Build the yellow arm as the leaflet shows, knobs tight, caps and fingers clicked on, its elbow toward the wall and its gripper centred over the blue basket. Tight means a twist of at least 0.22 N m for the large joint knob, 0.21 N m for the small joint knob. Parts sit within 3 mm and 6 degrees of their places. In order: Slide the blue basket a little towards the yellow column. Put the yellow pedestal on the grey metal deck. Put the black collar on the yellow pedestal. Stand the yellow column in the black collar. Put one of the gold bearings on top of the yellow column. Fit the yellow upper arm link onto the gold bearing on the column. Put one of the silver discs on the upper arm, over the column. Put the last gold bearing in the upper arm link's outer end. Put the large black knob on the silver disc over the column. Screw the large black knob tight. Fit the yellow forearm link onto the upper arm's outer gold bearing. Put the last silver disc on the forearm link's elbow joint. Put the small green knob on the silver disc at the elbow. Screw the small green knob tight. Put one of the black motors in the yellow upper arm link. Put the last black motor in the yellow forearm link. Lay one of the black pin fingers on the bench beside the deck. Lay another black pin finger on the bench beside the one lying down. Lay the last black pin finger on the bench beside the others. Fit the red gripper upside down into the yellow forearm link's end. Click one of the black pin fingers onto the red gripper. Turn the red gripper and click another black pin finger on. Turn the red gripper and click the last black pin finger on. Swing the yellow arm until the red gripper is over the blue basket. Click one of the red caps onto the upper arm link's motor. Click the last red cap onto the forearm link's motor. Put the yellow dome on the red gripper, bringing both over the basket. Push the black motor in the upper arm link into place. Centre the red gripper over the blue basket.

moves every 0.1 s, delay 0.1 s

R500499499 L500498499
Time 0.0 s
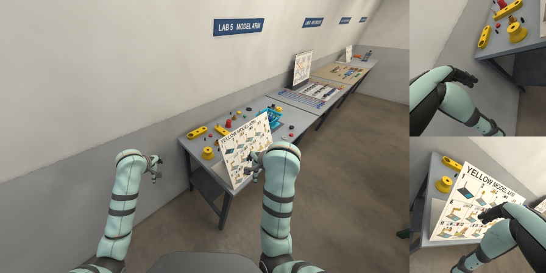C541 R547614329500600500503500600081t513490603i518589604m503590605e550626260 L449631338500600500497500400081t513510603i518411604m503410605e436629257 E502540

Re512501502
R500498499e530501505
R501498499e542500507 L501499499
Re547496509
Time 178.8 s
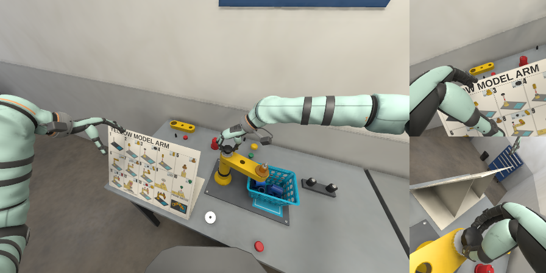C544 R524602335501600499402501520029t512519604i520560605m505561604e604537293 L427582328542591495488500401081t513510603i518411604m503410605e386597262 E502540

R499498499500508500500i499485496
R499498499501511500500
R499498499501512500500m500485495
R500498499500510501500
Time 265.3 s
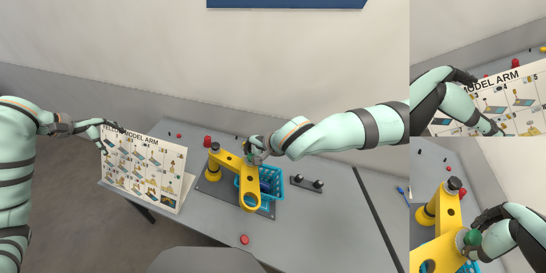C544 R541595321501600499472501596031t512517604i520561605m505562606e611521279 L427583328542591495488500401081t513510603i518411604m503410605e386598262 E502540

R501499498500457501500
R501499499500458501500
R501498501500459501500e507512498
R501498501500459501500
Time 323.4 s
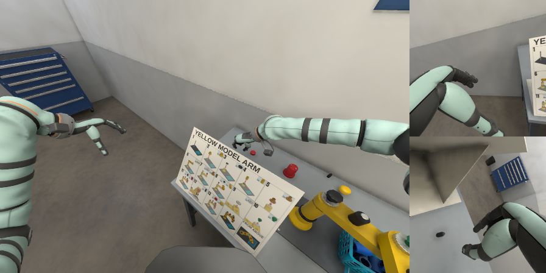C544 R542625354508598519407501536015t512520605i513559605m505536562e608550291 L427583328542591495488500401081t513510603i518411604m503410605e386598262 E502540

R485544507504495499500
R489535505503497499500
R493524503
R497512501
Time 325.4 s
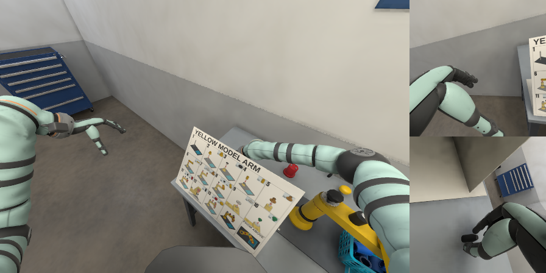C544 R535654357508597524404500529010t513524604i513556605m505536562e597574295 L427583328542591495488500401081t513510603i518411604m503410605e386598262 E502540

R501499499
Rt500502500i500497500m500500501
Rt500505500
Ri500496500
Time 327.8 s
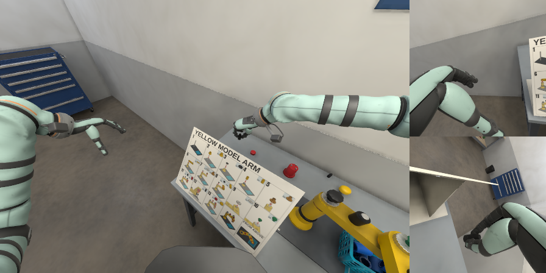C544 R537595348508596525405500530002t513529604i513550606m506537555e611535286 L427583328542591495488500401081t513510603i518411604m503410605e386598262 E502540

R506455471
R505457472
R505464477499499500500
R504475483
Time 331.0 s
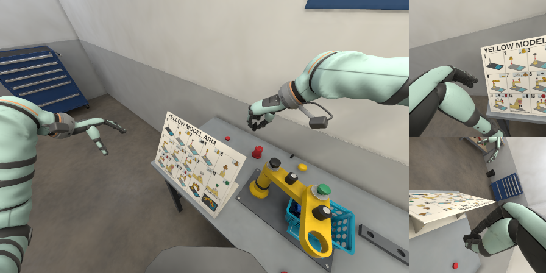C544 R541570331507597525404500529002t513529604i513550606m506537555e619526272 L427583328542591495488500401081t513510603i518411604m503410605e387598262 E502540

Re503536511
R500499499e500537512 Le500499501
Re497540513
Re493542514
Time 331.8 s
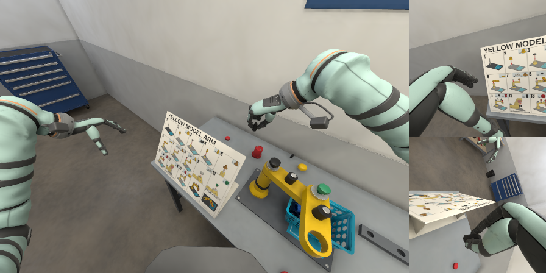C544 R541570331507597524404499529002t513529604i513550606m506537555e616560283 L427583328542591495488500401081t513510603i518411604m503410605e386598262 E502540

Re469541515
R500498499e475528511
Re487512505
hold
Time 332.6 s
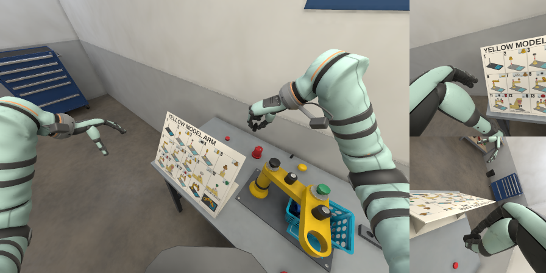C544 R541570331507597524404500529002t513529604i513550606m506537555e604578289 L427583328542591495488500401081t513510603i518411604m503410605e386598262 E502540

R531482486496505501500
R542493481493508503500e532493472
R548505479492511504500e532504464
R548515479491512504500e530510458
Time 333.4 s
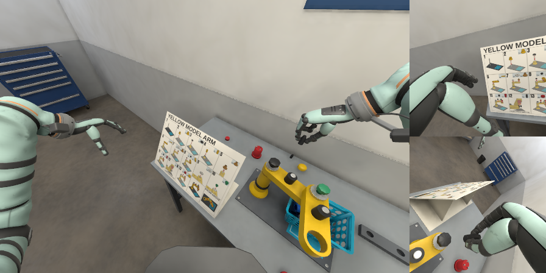C544 R573571316501600504415499553002t513529604i513550606m506537555e626577262 L427583328542591495488500401081t513510603i518411604m503410605e386598262 E502540

R538522475490515507500e509515453
R536521473490515507500e505516454
R534520472491514507500t502507498m500500499
R532521471491514508500
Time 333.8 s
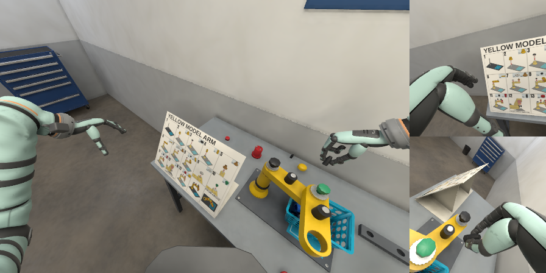C544 R589581305489599491429499571002t513529604i513550606m506537555e630584241 L427583328542591495488500401081t513510603i518411604m503410605e386598262 E502540

R530521470491514508500
R528520469492514509500e491516458
R527520468493515510500e487517459
R526520466493514510500e485515459
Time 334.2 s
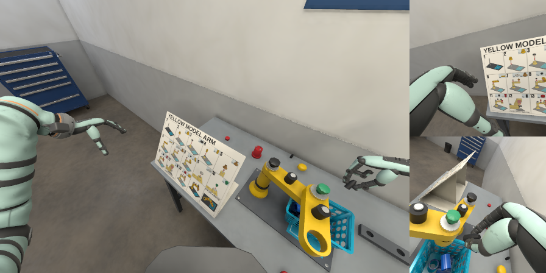C544 R602590292472595484446499584002t513529604i513550606m506537554e628591222 L427583328542591495488500401081t513510603i518411604m503410605e386598262 E502540

R524521464494514510500
R523521464495514510500
R522521462495514510500
R520521460495514511500e476509463
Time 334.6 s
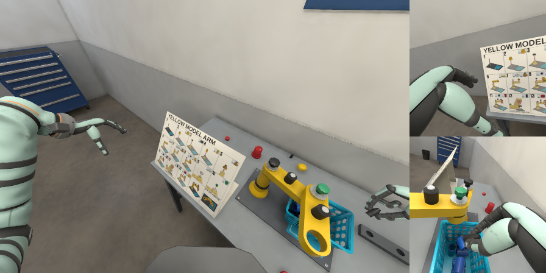C544 R612599277454587485466499594002t513529604i513550606m506537554e620597204 L427583329542591495488500401081t513510603i518411604m503410605e386598262 E502540

R519521458496514512500e473509465
R518523456497514511500e473506467
R517527456498514511500e472506471
R516530457498514511500e472507476
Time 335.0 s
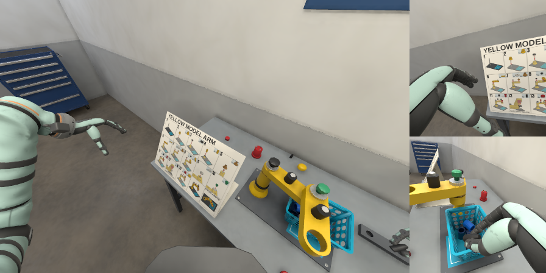C544 R620607262439578491485499599002t514529604i513550606m506537554e609601189 L427583329542591495488500401081t513510603i518411604m503410605e386598263 E502540

R514535460499514511500e473509484
R512541465500513511500e476512492
R509547472500511509500e480515501
R507549479500510508500e484517508
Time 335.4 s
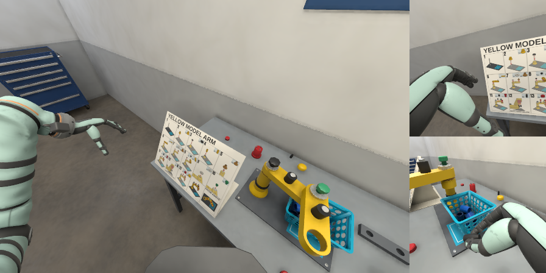C544 R627624243424565507508499600002t514529604i513550606m506537554e597605182 L427583329542591495488500401081t513510603i518411604m503410605e386598263 E502540

R504547486500507505500t500506498i501492497e489516512
R502543492500504503500e494514515
R500535496499502501500e497512515
R499526498
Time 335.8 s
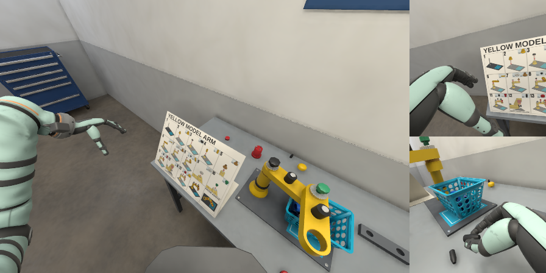C544 R629644237419557517520499598002t513528604i513549605m506537554e593612187 L427583329542591495488500401081t513510603i518411604m503410605e386598263 E502540

R499514499
hold
hold
hold
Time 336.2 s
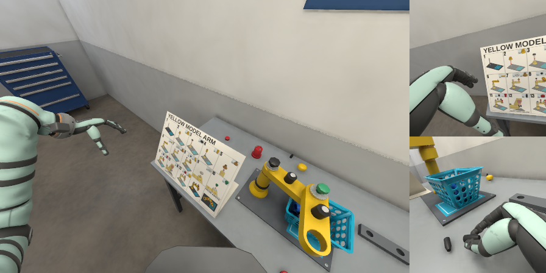C544 R629652237420557517520500598002t513528604i513549605m506537554e592614190 L427583329542591495488500401081t513510603i518411604m503410605e386598263 E502540

R501506499
R502512499
R501511500499499500500
R501507500t500506499i501495499
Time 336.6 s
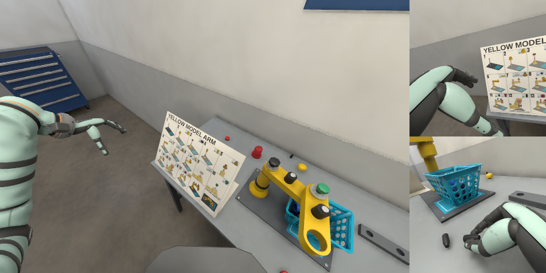C544 R629654237420557517520500598002t513528604i513549605m506537554e593615192 L427583329542591495488500401081t513510603i518411604m503410605e386598263 E502540

R501503499t500502500i500498500
Rt500499500i500501500
Rt500498500
Ri500502499
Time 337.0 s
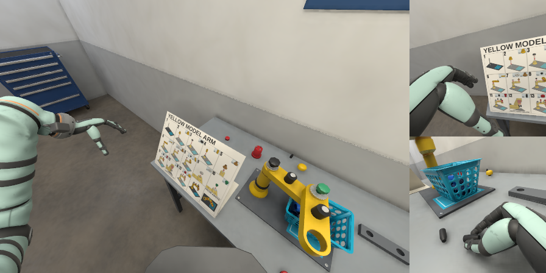C544 R629657236420557515519501598004t513527605i513550606m506537554e593615193 L427583329542591495488500401081t513510603i518411604m503410605e386598263 E502540

Rt501498500i500502500
Rt500495500i499506500m500500501
Ri500506500m500500502
Ri500505500m500499506
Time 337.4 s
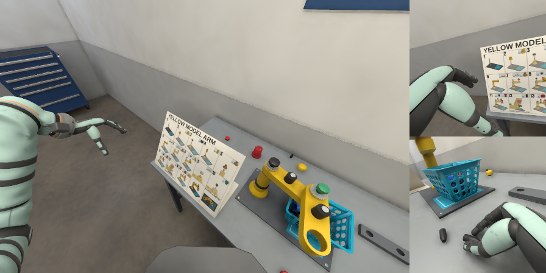C544 R629657236420558515519501598008t513524605i513553605m506537554e593615193 L427583329542591495488500401081t513510603i518411604m503410605e386598263 E502540

hold
Rm500501503
Rm500500502
hold
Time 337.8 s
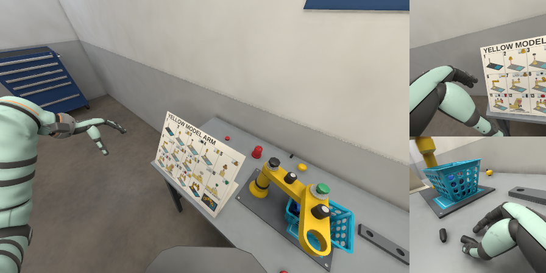C544 R629657236420558515519501598013t513521605i513558605m506537560e593615193 L427583329542591495488500401081t513510603i518411604m503410605e386598263 E502540

Rm499500502
R500497500t500498500i500501500
R502491500
R504484499m500500501
R505483498
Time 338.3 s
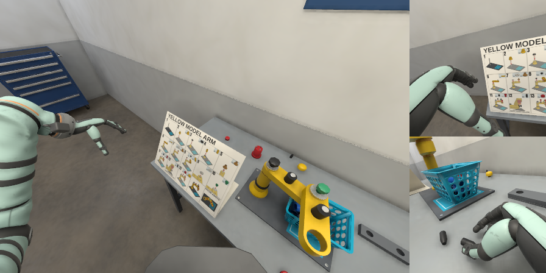C544 R630654236420558515519501598015t513520605i513559605m505537562e594615192 L427583329542591495488500401081t513510603i518411604m503410605e386598263 E502540

R505485498501500500500
R503491499
hold
hold
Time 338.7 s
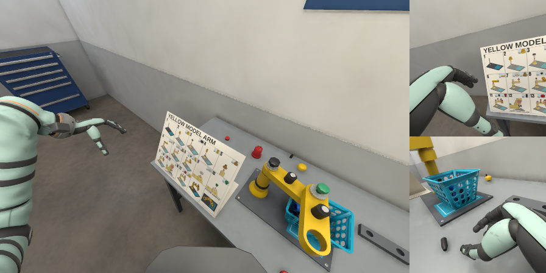C544 R632650236420558516519500598016t513519605i513559605m505536562e595612189 L427583329542591495488500401081t513510603i518411604m503410605e386598263 E502540

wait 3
R500498500e505488487
Re511477478
Re514473479
Re515471482
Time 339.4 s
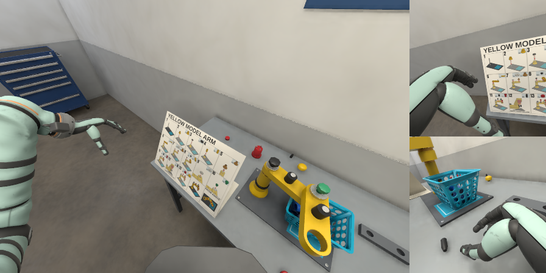C544 R632649236420558515519500598016t513519605i513559605m505536562e598607185 L427583328542591495488500401081t513510603i518411604m503410605e386598263 E502540

Re517471486
Re512479491
hold
hold
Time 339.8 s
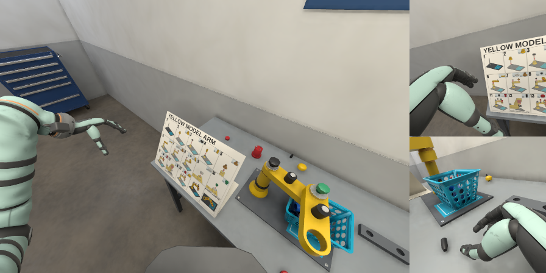C544 R632650236420558515519500598016t513519605i513559605m505536562e605596179 L427583329542591495488500401081t513510603i518411604m503410605e386598263 E502540

R499496500
R499485500e496498495
R499471500500500499500e494494490
R499458501499498497500e494490487
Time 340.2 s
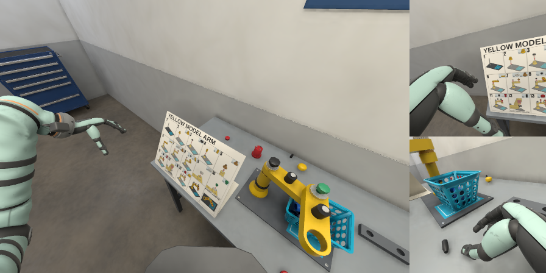C544 R632647236420558515519500598016t513519605i513559605m505536562e604595178 L427583329542591495488500401081t513510603i518411604m503410605e386598263 E502540

R499450504499497495500e498484486
R498448511499496493500e501484489
R496451519499494491500e505488496
R495459530499494490500e511492504
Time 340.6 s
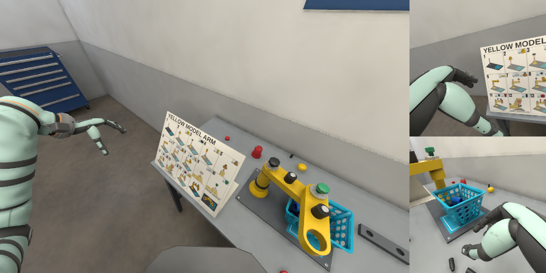C544 R632627239424565511515501599016t513519605i513559605m505536562e603589172 L427583329542591495488500401081t513510603i518411604m503410605e386598263 E502540

R495468540499494490500
R494479547500493489500
R493489550500493489500
R493497551500493488500
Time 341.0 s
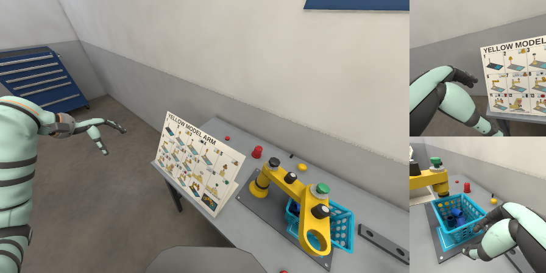C544 R630614255436576502505501600016t513519605i513559605m505536562e610586177 L427583329542591495488500401081t513510603i518411604m503410605e386598263 E502540

R492501552501493487500e520511536
R493502552502493487500e518512539
R494503551502493486500e518508540
R494503551502493486500e516506542
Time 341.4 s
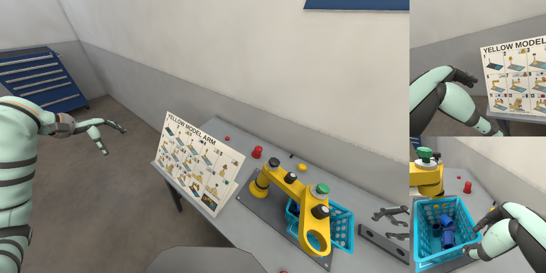C544 R627614277451587496494501600016t513519605i513559605m505536562e620589192 L427583329542591495488500401081t513510603i518411604m503410605e386598263 E502540

R494503552502493486500e514505544
R494503551503493486500e511504546
R495503551504493486500e508504546
R496503550504493486500e505504547
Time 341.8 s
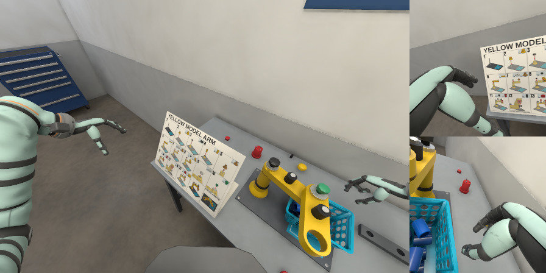C544 R625617297468595493484501599016t513519605i513559605m505536562e627591212 L427583329542591495488500401081t513510603i518411604m503410605e386598262 E502540

R496504550504493486500e501505548
R496504551505493486500e496506548
R497503551505492487500e493505548
R497504550505493488500e489505548
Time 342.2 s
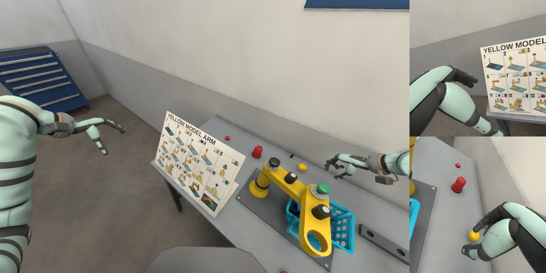C544 R624619323491600496471501596016t513519605i513559605m505536562e627592233 L427583328542591495488500401081t513510603i518411604m503410605e386598262 E502540

R498505550505494488500e485506547
R498507550505494488500
R498511549505494489500
R499516546505494490500
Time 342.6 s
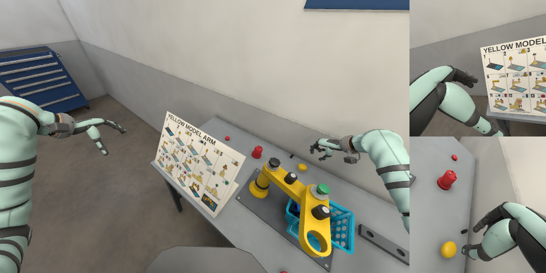C544 R624622343506600501463501593016t513519605i513559605m505536562e622594254 L427583328542591495488500401081t513510603i518411604m503410605e386598262 E502540

R499524542505494491500
R498532534505495492500
R498537524504497493500
R499533513
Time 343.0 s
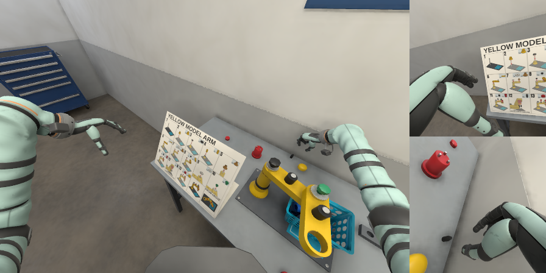C544 R625633364520598510454501589016t513519605i513559605m505536562e612594270 L427583328542591495488500401081t513510603i518411604m503410605e386598262 E502540

R499525506
R499514501
hold
hold
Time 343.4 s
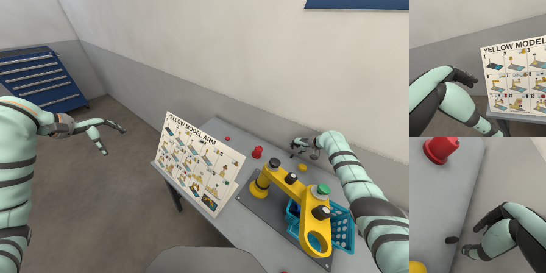C544 R625644369523597511453501588016t513519605i513559605m505536562e607596275 L427583328542591495488500401081t513510603i518411604m503410605e386598262 E502540

hold
R500507499
R500515499501500500500t500503500i499498500
R499517499t500506499i500497499m500500499
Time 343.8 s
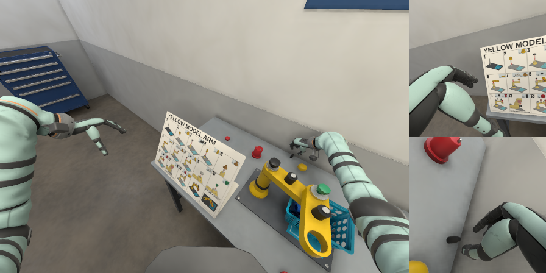C544 R625646369523597512453501588016t513519605i513559605m505536562e606596275 L427583328542591495488500401081t513510603i518411604m503410605e386598262 E502540

R499516498t500503500i500498500m500501500
R500514498t500504499i500497500m500501500
R499512499t501506498i501494499m500500498
R499506499t500499500i499500500m500499500
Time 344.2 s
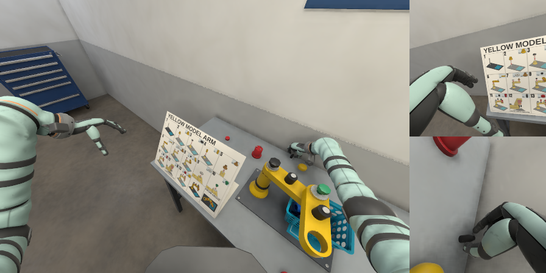C544 R625654368523597512453500588011t513523604i513556605m505537562e604597276 L427583328542591495488500401081t513510603i518411604m503410605e386598262 E502540

Ri500502501m500500501
Ri499503501
Rt500501500i500498500
Rt500505500i500494500
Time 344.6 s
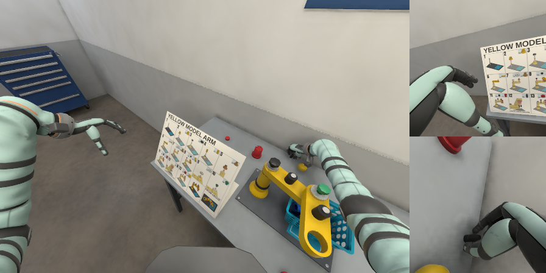C544 R624656368523597512453500588011t513523604i513556606m505537562e603598277 L427583328542591495488500401081t513510603i518411604m503410605e386598262 E502540

hold
Rt500504500i501494500
Rt500504500i501494500
Rt500501500i500497499
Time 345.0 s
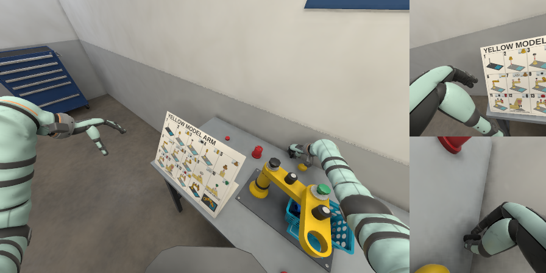C544 R624656368523597512453500588004t513527604i513550606m505537563e603598277 L427583328542591495488500401081t513510603i518411604m503410605e386598262 E502540

Rt501505498i501494497m500500498
Rt501507498i501493497m500500497
R500496498t501508498i501493498
R500486497m500500497
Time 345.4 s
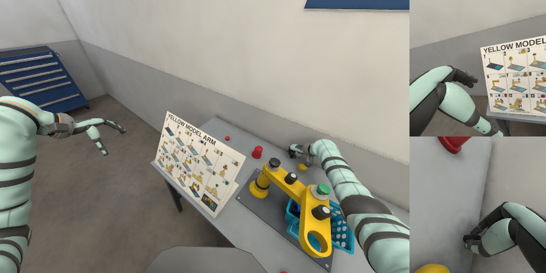C544 R624656368523597512453500588003t513528604i513549605m505537560e603598277 L427583328542591495488500401081t513510603i518411604m503410605e386598262 E502540

R502475495
R507468484500501501500m500500497
R512467471499502503500
R516474460498504505500
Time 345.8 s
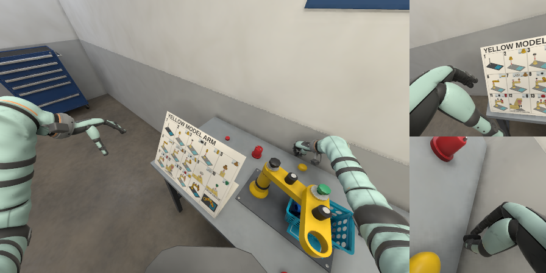C544 R627645363522597512454500589002t513528604i513549606m505537557e608598271 L427583328542591495488500401081t513510603i518411604m503410605e386598261 E502540

R520483453496506508500m500500498
R521490451495507510500
R521493450496508511500
R520494449496509512500
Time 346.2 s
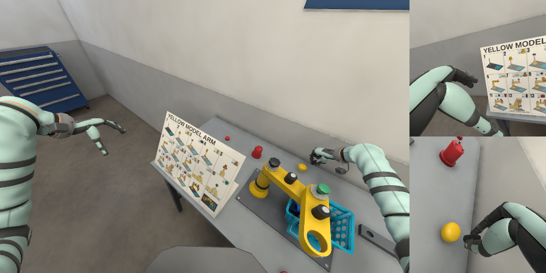C544 R635638344512599505463500593002t513528604i513549606m505537555e619599253 L427583328542591495488500401081t513510603i518411604m503410605e386598262 E502540

R518495449495510513500e512497460
R516495448496510513500e509497459
R514495447496510514500e507495457
R511495446497511514500e504494455
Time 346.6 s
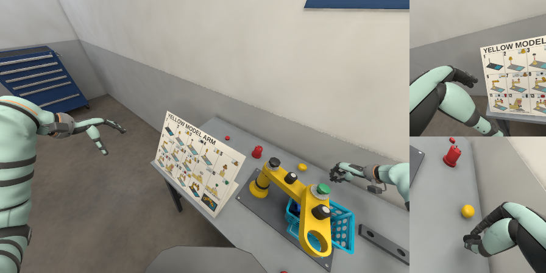C544 R641636321494600499477499597002t513528604i513549606m505537555e624597234 L427583328542591495488500401081t513510603i518411604m503410605e386598262 E502540

R508496445497512515500e500495454
R504496445498511515500
R501496445499511515500
R498496445499512516500
